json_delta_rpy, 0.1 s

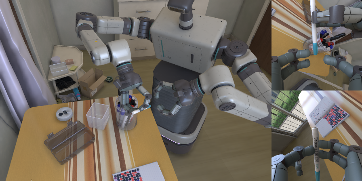R 715 57 906, 38 65 -66, 30 -76 -58, 4, tips 0 -11 128, 12 10 130, -12 10 130. L 634 82 902, 29 -74 -61, -45 -67 59, 25, tips 0 22 129, 12 -20 130, -12 -20 130. Camera 1119 280 1412, -64 -39 -66, -54 84 3

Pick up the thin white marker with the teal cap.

{"right": {"position": {"x": -0.8, "y": -4.4, "z": 1.3}, "rotation": {"roll": 1.0, "pitch": 0.2, "yaw": -0.5}, "grip": 0.00}, "left": {"position": {"x": 1.5, "y": -3.4, "z": -2.2}, "rotation": {"roll": -0.1, "pitch": 0.7, "yaw": 0.7}}}
